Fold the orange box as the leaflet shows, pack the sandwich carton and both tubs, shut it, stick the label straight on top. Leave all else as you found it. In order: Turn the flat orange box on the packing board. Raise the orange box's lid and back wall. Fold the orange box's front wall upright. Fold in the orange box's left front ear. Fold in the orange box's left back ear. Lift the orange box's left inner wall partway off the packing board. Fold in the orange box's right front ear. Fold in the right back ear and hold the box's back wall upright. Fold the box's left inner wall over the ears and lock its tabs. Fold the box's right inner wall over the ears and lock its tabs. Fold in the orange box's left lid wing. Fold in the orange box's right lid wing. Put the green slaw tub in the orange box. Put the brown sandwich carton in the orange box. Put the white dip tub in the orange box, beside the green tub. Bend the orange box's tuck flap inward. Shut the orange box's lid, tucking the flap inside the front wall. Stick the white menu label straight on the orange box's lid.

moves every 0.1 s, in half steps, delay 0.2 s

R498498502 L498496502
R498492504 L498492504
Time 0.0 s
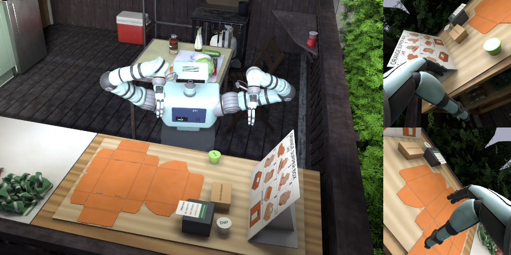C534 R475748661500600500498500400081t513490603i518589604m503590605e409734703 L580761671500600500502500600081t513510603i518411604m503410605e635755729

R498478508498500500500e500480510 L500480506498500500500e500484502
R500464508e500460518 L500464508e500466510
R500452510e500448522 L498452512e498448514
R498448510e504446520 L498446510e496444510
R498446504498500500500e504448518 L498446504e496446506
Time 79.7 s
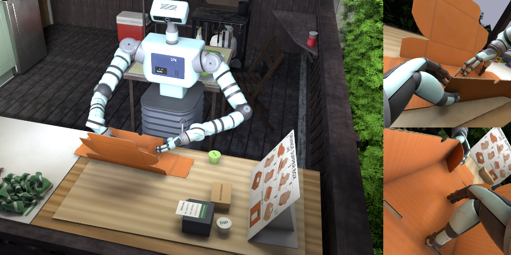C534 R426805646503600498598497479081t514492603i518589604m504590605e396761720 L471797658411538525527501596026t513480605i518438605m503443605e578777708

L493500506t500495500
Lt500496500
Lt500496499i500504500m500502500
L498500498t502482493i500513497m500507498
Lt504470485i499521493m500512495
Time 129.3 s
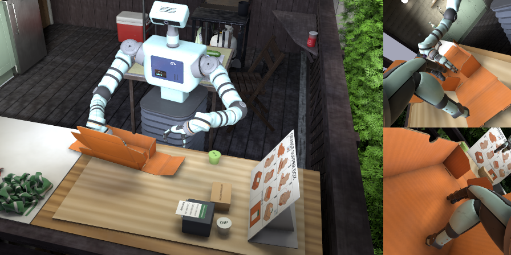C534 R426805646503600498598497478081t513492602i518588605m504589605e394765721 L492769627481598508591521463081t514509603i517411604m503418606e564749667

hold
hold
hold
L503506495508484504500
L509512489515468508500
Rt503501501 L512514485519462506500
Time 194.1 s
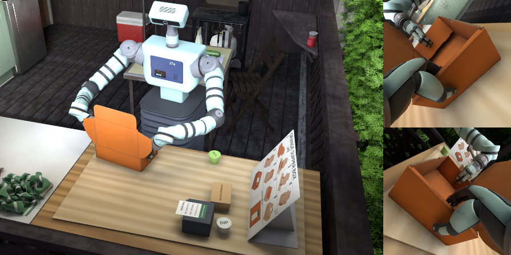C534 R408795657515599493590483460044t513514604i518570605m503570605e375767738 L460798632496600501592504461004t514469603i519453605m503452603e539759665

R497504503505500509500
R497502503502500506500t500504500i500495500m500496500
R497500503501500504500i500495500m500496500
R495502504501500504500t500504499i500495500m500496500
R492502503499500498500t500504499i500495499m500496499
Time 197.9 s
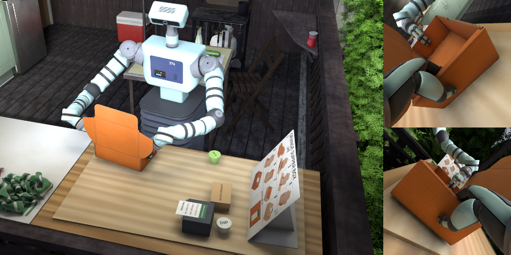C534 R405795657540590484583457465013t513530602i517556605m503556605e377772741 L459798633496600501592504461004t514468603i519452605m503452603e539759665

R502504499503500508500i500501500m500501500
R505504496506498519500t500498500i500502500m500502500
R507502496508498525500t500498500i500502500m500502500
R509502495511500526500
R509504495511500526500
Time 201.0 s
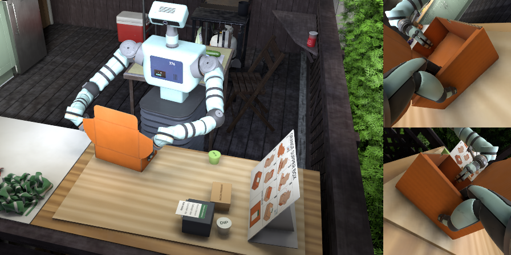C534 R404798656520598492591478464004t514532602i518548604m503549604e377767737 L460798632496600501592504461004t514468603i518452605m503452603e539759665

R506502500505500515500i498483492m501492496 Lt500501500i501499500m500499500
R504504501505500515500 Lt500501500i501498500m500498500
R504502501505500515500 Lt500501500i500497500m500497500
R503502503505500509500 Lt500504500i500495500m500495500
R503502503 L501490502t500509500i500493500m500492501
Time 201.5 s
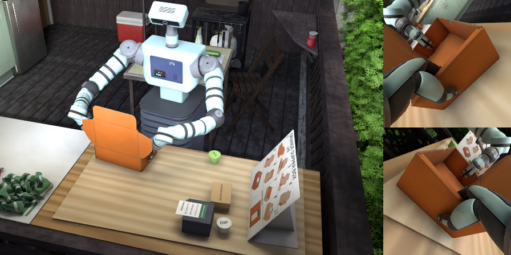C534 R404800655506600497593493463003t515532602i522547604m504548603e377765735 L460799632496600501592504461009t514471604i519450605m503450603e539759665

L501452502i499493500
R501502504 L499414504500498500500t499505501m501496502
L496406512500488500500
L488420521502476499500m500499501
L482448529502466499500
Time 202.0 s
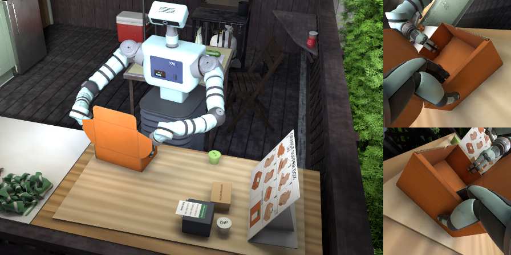C534 R405800655504600499593496463003t515531602i522547604m504547603e377764734 L459787633496600500593503463026t513480604i518442605m503442605e541752662

L478474535502460499500
L477484537502456499500
L477488539499454498500
L477490539500456500500
L478490537502456499500
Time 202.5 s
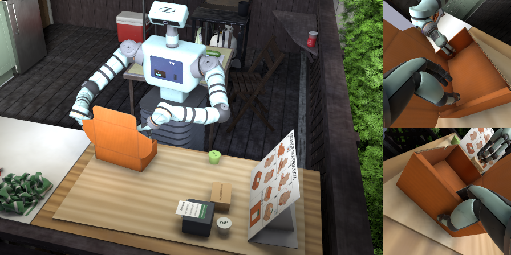C534 R405800655504600499593496463003t515531603i522547604m504547603e377764734 L454777641498600500600502498026t513480605i518442605m503442605e545748661

L477490537502456499500
L475490538500456500500
L472492537500454500500
L468492536502454499500
L458496537502456499500
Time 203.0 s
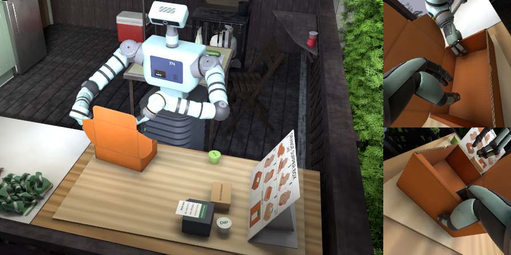C534 R405800655504600499593496463003t515531603i522547604m504547603e377764734 L448775650499600500594501535026t513480605i518442605m503441605e543745660

L449500536500456500500
L441502537498454501500
Rt502524488i495483492m500492496 L434504537498454501500e399496515
L432506535499456503500
L432506535499456503500
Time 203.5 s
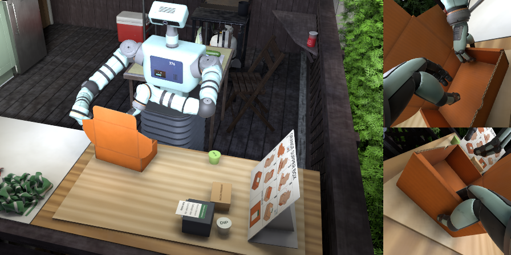C534 R405800655504600499593496463003t515531603i522547604m504547603e377764734 L435776660500600500570500571026t513480605i518442605m503441605e524741660

Ri500485493 L431508533501454502500
L435512532501456502500
R500502500501500502500 L451524525498466501500
L470536516498478501500
Ri497484492m500492495 L486524509
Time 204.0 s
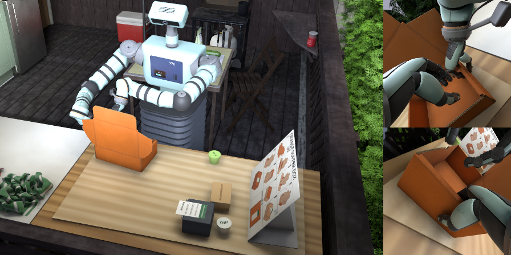C534 R405800655504600499593496463003t514531602i519547604m504548603e377764734 L415779669500600499531501595026t513480605i518442605m503441605e493739671

L499506504501498502500
hold
L502498499
hold
Ri499485493m501491495
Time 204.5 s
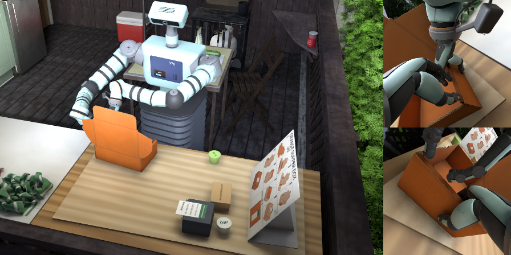C534 R405800656504600499593496463003t514531602i517547604m503548602e377764734 L412784671499600499525502597026t513480605i518442605m503441605e490740674

L503502501
L503508501
Rt503523488i503487494 L503510501
L504512499
L504516499
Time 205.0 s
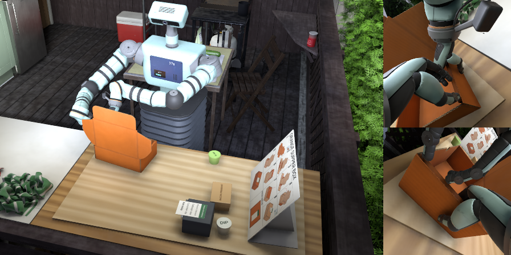C534 R405800656504600499593496463003t513531602i514547604m503548602e377764734 L411785671499600499525502597026t512480605i518442605m503441605e490741674

Rt503523489i499484493m501490495 L504520499
hold
L504516499t502501501
Ri503486494 L504506499
R502500499500500500500 L503494497
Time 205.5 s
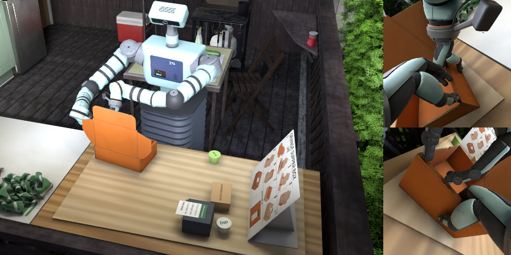C534 R405800656503600499593496463003t512532602i514548604m503548603e377764734 L411785671499600499525501597026t512479604i518441605m503441605e490741674

L502480499
L508470499499500503500t501503500i500497500m500497500
Rt502523489i501485493 L544464487503506509500t500508500i500492501m500491500
L583462470508512516500t499513500i500486501m500486500
L601466462509516520500t499516500i500484500m500484500
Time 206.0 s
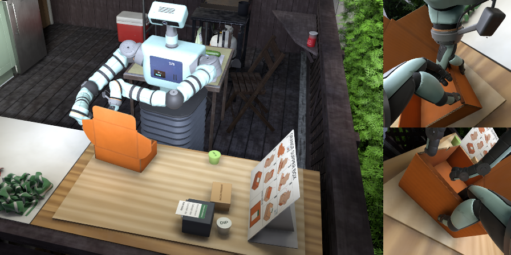C534 R404800655504600499593496463003t513532602i516548604m503548603e377764734 L413781670498600499526501597030t514482605i518440605m503440605e495739670

L602470460509516520500m500488500
L600476458510516518500i500494499
L599484456510514518500
L601488454510514518500i500499500
L601488454511516520500
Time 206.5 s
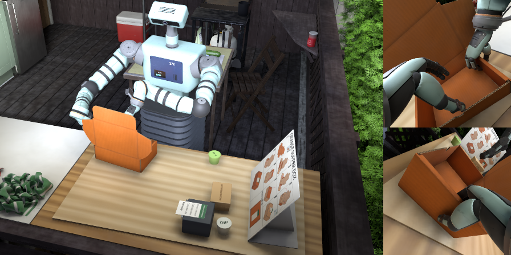C534 R405800655504600499593496463003t513532602i518548604m503548603e377764734 L436774661481598508538500593064t512498605i518423605m503422606e524742660

L601490454511514522500t500501500
L599492450512510523500
L592494448516504530500
L585498446518498536500e599520558
L574500444519492538500e573526554
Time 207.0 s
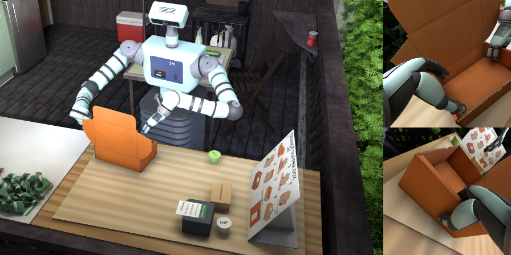C534 R405800655504600499593496463003t513531602i518548604m503548603e377764734 L465771647461590522550500587066t512500605i518421605m503421606e569748669

L562500439519488538500
L547498432519484538500
Rm501490494 L534494423517480539500
L523494418515478539500
L518494420514478535500
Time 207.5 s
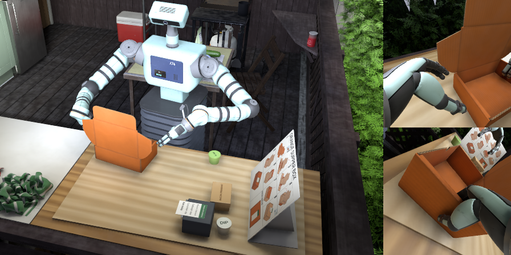C534 R405800655503600499593496463003t513532602i518548604m503548603e377764734 L481770629430565531541501591066t512500605i518422605m503421606e581754679

L509496451509486522500
L501496485
hold
hold
hold
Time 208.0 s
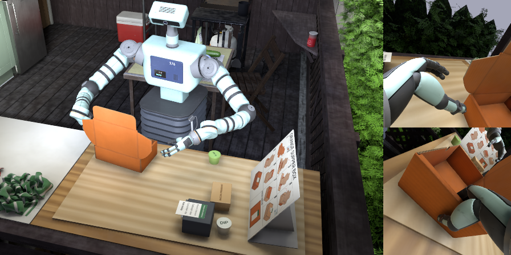C534 R405800655503600499593496463003t514531602i518547604m505548602e377764734 L484768615415546526529500596066t512500605i518422605m503421606e578760680

L499498503
L491500491501498502500
L477502470501496504500
L468502456502496506500
L466502450501494508500
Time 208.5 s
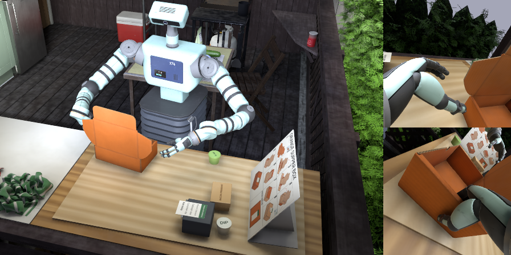C534 R405800655503600499593496463003t514531602i518547604m505548602e377764734 L481769612414545525528500596066t512500605i518422605m503421606e574761678

L466504450501494508500
L467504452502494506500
L463504460502494506500
L456502475
L456500500499496503500
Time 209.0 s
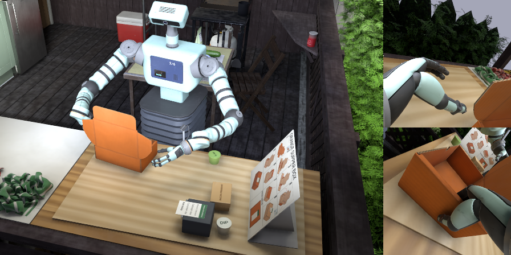C534 R405800655503600499593496463003t514531602i518548604m505548602e377764734 L473770599411539523524500597066t512500605i518422605m503421606e562763672

L465500527501498502500
L482500546501502502500
L502500556500504500500
L511504559500506500500
L506510561500510500500
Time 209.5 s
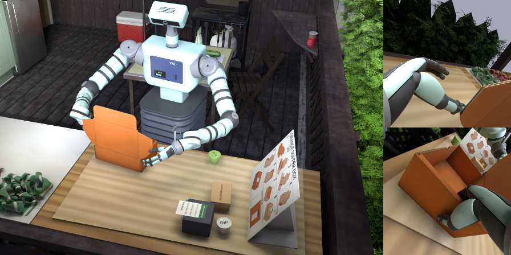C534 R405800655504600499593496463003t514531602i518547604m505548602e377764734 L465771604410537522524500597066t512500605i518422605m503421606e557765671

L494510559500512500500
L480508555500514500500t500500499
Rt503522489i499487494m499488493 L465500547500514500500
L453490535500514500500
L453484522500512500500t500496500i500505500m500505500
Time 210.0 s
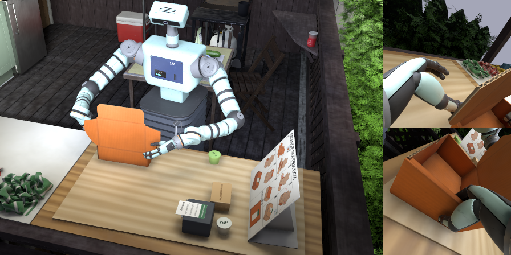C534 R405800655503600499593496463004t512532602i518547604m505549603e377764734 L463774619412537531533500594065t513499605i518422605m503421606e564768676

Rt505523489i499488495m500486492 L462486519
L472492516t500495500i500505500
L476494510t500499500i500501500
Rt509524489i499491496m505485491 L477496506t501490500i500507500m500504499
L480496503t502477497i500516499m501509499
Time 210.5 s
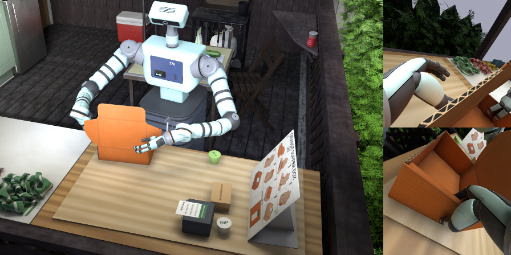C534 R405800655504600499593496464004t509530602i518545604m500550603e377764734 L452771625415537536539500592054t512493604i518427605m503426606e558768673

L484496501t502473495i500518498m501510499
L485496501t503466488i499524494m500515497
L487496500t499510502i500497501m500501501
L490496501t498517505i500492502m500499501
L492496501
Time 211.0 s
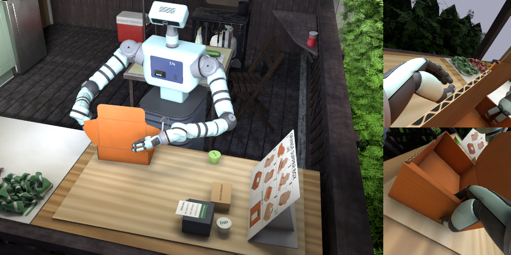C534 R405800655504600499593496464004t509530603i518545604m500550603e377764734 L448771625415537537539500592003t515461598i517451602m504440603e555768672

Rt509525488i498490495m504484490 L494496502m500501500
L494496502t500499500i500503500m500504500
L496496501t500498500m500504500
Rt509525488i500491496m500487492 L496496501t500495500i500504500m500504500
Li500504500m500504500
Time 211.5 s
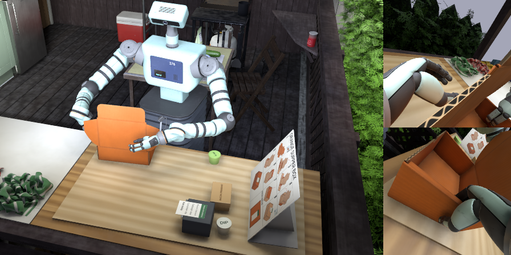C534 R405800655503600499593496463004t510530603i516545604m505548602e377764734 L446771624415537537539500592025t513479604i517442605m504440605e552767672

L498498501t500496500i500504500m500504500
L497498499t500496500i500504500m500504500
Lt500496500i500504500m500504500
L500496500t500496500i500504500m500504500
L500496500t500496500i500504500m500504500
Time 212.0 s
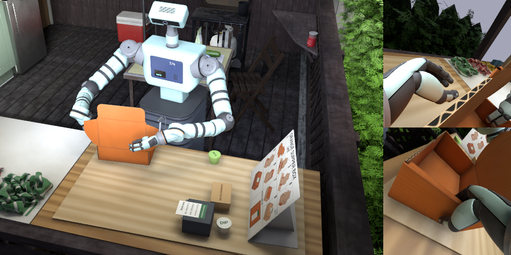C534 R405800655503600499593496463004t510530603i516546604m503549602e377764734 L446771624415537537539500592014t513473604i517448605m504446605e552767671

L500496500i500503500m500505500
Lt500505500i500495500m500497500
L506498504
Rt510525487m501486491 L512498504t500506500m500495500
L516498505t500505500i500495500m500496500
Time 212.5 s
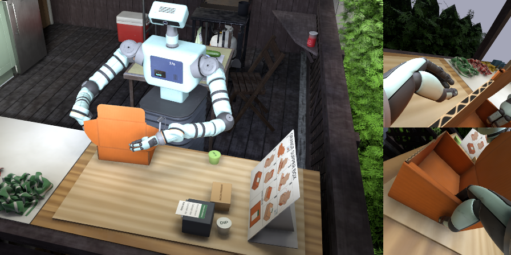C534 R405800655503600499593496464004t510530603i516546604m503549602e377764734 L446771623415537536539500592011t513472604i517449605m504448605e551767671

L524498503t500505500i500496500m500496500
Rt509524488m497488493 L532496500t500505500i500495500m500495500
L543496490t500504500i500496500m500496500
L554498478t500504500i500496500m500495500
L559498470m500497500
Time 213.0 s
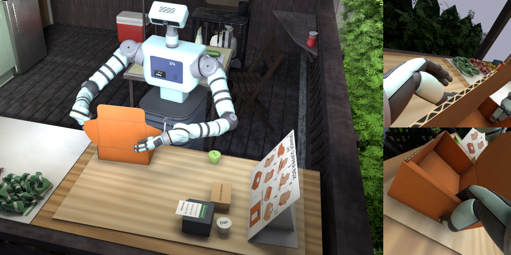C534 R405800655503600499593496463004t511531602i516546604m506549602e377764734 L454771622415537536539500592027t512481604i517441605m504441605e558767673

Rt510525488m498487492 L565496466
L570490481
L574482513
L576476538
L577474546
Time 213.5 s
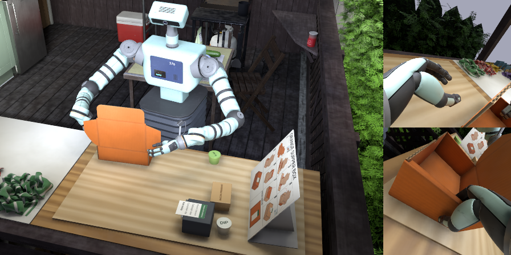C534 R405800655504600499593496463004t511531602i516546604m505549602e377764734 L472770617414537536539500592033t512483604i517438605m504438605e568766677

L558478535
L525488519
hold
hold
Rt508519492i501492497m500490494 L501498504499496498500t500503500i500497500m500498500
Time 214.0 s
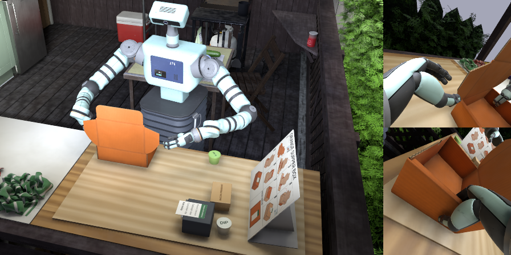C534 R405800656503600499593496463004t512531603i516547604m504549602e377764734 L484766624414537536539500592033t512483604i517438605m504438605e580763683

Rt503507498i500497499m500496498 L507500508499490496500t500508500i500492500m500492500
Rt500499500i499500500m500501500 L508500512499488496500t500514500i500487500m500487500
Rt500499500i499501500 L506502513499488496500t500514500i500487500m500486500
Rt500498500i500502500m500502500 L506500511498488494500i500491500m500491500
Rt500498500i500502500m500502500 L506500511498488494500
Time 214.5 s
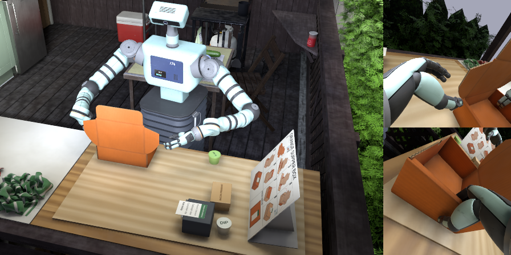C534 R405800655503600499593496463007t512529603i516548604m505550602e377764734 L486767626413540528531500595057t512495605i517426605m504426605e584760685

Rt500493500i500507500m500506501 L506502513499488496500
R499490504t501492501i501509501m499510502 L506500513499488496500
R501454508i501508500m499509502 L506498513499490496500
R506416513500502500500t501496501i501505501m499505502 L506500513499490496500
R524408509500510500500t500492501i501508500m499507501 L506500513499488496500
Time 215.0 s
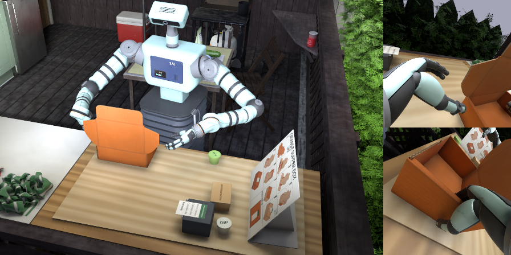C534 R405796656503600499593496463024t512522604i517557605m504560604e375763734 L488768628412544518520500598066t512500604i517422605m504422605e589756688

R543420503500522500500t500487501i501512501m500512501 L506500513499488496500
R563450494502534499500t500483500i500516500m500516500e505492490
R577478485503542501500t500482500i500517500m500517500e518506484
R583492483501544502500t500486500i500513500e523508480 Le501492496
R583496483500546500500t500492500m500505500e526506477
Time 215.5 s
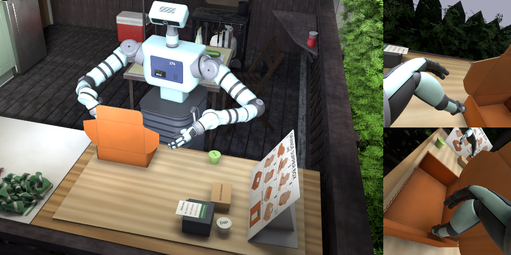C534 R416780655502600499584498445055t512506605i518573606m504575605e373757733 L489768629412546511513500599066t512500604i517422605m504422605e590758690

R583496483500546500500e534502470
R579502484500544500500
R563534485500534500500
R544568485498524501500
R520588489498514501500 L499496503
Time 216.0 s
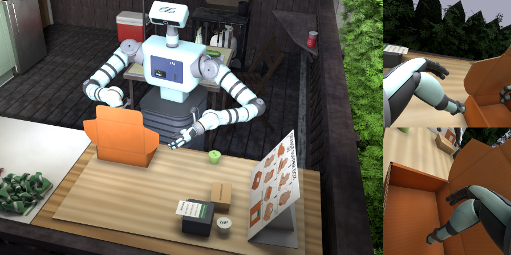C534 R440783650501600500552500415075t512495605i518583606m504583605e383759725 L489768629412546511513500599066t512500604i517422605m504422605e591757690

R502596493
R496584495
R494562496
R497532499
hold
